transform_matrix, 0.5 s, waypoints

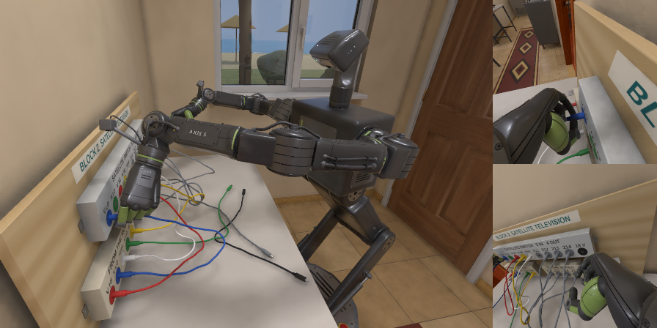R 431 -391 239, 27 77 -58, 94 -34 -1, 10, tips 17 29 106, 18 65 108, 6 44 74, -10 40 66, -21 39 59. L 680 32 206, 44 -26 -86, -21 -96 19, 0, tips 15 -40 105, 18 -61 108, 7 -46 63, -10 -43 56, -22 -41 51. Base. Camera 645 550 574, -43 -78 -45, -88 47 3
right matrix: 0.199 0.941 0.273 0.431 0.540 -0.337 0.771 -0.391 0.818 -0.006 -0.576 0.239; gripper: 0.010; thumb: 0.017 0.029 0.106; index: 0.018 0.065 0.108; middle: 0.006 0.044 0.074; ring: -0.010 0.040 0.066; little: -0.021 0.039 0.059
left matrix: 0.873 -0.205 0.442 0.680 -0.092 -0.960 -0.264 0.032 0.479 0.189 -0.857 0.206; gripper: 0.000; thumb: 0.015 -0.040 0.105; index: 0.018 -0.061 0.108; middle: 0.007 -0.046 0.063; ring: -0.010 -0.043 0.056; little: -0.022 -0.041 0.051
base: 0.000 0.000 0.000

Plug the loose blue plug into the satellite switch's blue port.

right matrix: 0.200 0.941 0.272 0.434 0.539 -0.338 0.771 -0.392 0.818 -0.008 -0.575 0.238; index: 0.017 0.065 0.108
left matrix: 0.873 -0.205 0.442 0.680 -0.093 -0.960 -0.263 0.033 0.479 0.188 -0.857 0.209; gripper: 0.008; thumb: 0.015 -0.031 0.105; index: 0.017 -0.068 0.109; middle: 0.007 -0.046 0.064; ring: -0.010 -0.042 0.057; little: -0.022 -0.041 0.052
base: 0.000 0.000 -0.001
